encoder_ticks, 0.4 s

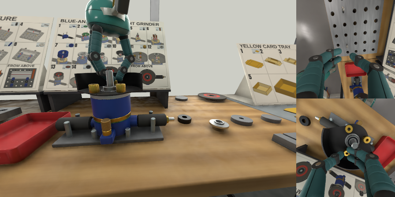R joints 122 35 -72 92 101 -94 -37, 458 43 133, -1 0 -100, -52 85 0, 6, tips 0 -12 145, 12 11 146, -12 11 146. L joints 114 118 -75 113 -69 98 14, 372 453 195, 0 0 -100, 98 -17 0, 19, tips 0 19 145, 12 -18 146, -12 -18 147. Torso joints 395. Base. Head -6 16. Camera 190 -10 149, 96 -10 -27, -11 -99 0
3437,2444,1224,3091,3194,978,1625,6,0,-12,145,12,11,146,-12,11,146,3350,3389,1200,3336,1263,3168,2203,19,0,19,145,12,-18,146,-12,-18,147,395,0,0,2048,1978,2228

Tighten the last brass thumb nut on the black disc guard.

3455,2450,1195,3098,3211,1001,2058,6,0,-12,146,12,11,146,-12,10,147,3352,3388,1203,3335,1264,3171,2203,19,0,20,145,12,-19,146,-12,-18,147,394,0,0,2048,1978,2228
